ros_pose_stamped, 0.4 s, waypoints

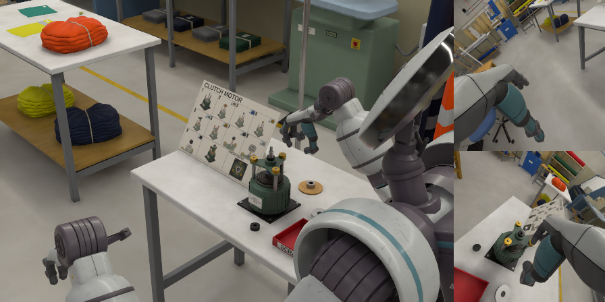R 703 -423 1010, -2 0 -100, 100 0 -2, 33, tips 24 22 137, 23 97 144, 8 55 93. L 635 436 1001, 0 0 -100, -100 0 0, 119, tips 21 13 152, 30 -130 154, 6 -130 154. Base. Camera -319 856 1924, 63 -60 -49, -69 -73 0
right_pose: {position: {x: 0.7035, y: -0.4231, z: 1.0098}, orientation: {x: -0.708, y: -0.706, z: 0.006, w: 0.005}}
right_gripper: {position: 0.0331}
right_thumb: {thumb_x: 0.0237, thumb_y: 0.0221, thumb_z: 0.1368}
right_index: {index_x: 0.0228, index_y: 0.0966, index_z: 0.1439}
right_middle: {middle_x: 0.0085, middle_y: 0.0545, middle_z: 0.0930}
left_pose: {position: {x: 0.6350, y: 0.4361, z: 1.0009}, orientation: {x: 0.707, y: -0.707, z: -0.001, w: 0.000}}
left_gripper: {position: 0.1190}
left_thumb: {thumb_x: 0.0214, thumb_y: 0.0135, thumb_z: 0.1519}
left_index: {index_x: 0.0299, index_y: -0.1296, index_z: 0.1536}
left_middle: {middle_x: 0.0058, middle_y: -0.1301, middle_z: 0.1545}
base: {forward: 0.0000, left: 0.0000, turn_left: 0.000}

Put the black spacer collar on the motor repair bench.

right_pose: {position: {x: 0.7688, y: -0.3982, z: 1.0056}, orientation: {x: -0.708, y: -0.706, z: 0.004, w: 0.002}}
right_gripper: {position: 0.0214}
right_thumb: {thumb_x: 0.0245, thumb_y: 0.0292, thumb_z: 0.1329}
right_index: {index_x: 0.0243, index_y: 0.0904, index_z: 0.1386}
right_middle: {middle_x: 0.0085, middle_y: 0.0545, middle_z: 0.0914}
left_pose: {position: {x: 0.6348, y: 0.4360, z: 1.0010}, orientation: {x: 0.707, y: -0.707, z: 0.000, w: 0.000}}
base: {forward: -0.0001, left: 0.0000, turn_left: 0.000}
